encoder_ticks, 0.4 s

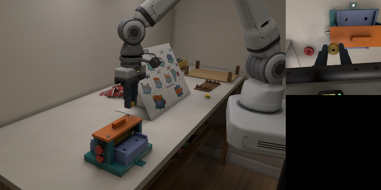R joints -34 26 106 0 48 -134, 483 284 152, 0 0 -100, 20 98 0, 25. Torso joints 481. Base. Camera 234 951 437, 28 -90 -34, -95 -30 2
1663,2343,3255,2049,2591,518,25,481,0,0,2048

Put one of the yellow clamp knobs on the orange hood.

1662,2359,3263,2054,2572,496,0,481,0,0,2048
